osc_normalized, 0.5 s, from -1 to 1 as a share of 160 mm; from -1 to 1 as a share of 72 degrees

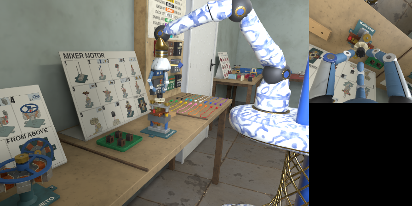R 529 221 218, 1 -1 -100, 1 100 -1, 33, tips 0 -25 146, 21 13 147, -21 12 146. Base. Camera 49 1142 412, 47 -85 -25, -87 -49 3

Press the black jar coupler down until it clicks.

[0.000, 0.000, -0.006, 0.000, 0.000, 0.000, 1.00, 0.000, 0.087, -0.018, -0.088, -0.054, -0.030, 0.086, -0.051, -0.026, 0.000, 0.000, 0.000]
